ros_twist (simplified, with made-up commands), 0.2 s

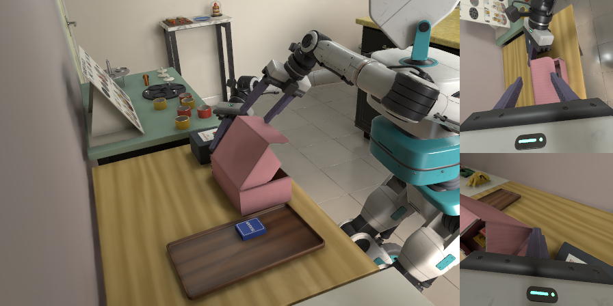R 660 -118 94, 61 60 -52, 64 -76 -12, 0. L 534 -50 218, 56 -32 -76, -83 -16 -54, 76. Base. Camera 777 951 673, -13 -86 -49, -98 20 -8

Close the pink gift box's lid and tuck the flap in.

right_twist: {linear: {x: 0.000, y: 0.000, z: 0.000}, angular: {x: 0.00, y: 0.00, z: 0.00}}
right_gripper: {position: 0.000}
left_twist: {linear: {x: 0.006, y: 0.003, z: -0.076}, angular: {x: -0.01, y: 0.04, z: -0.01}}
left_gripper: {position: 0.076}
cmd_vel: {linear: {x: 0.000, y: 0.000}, angular: {z: 0.00}}
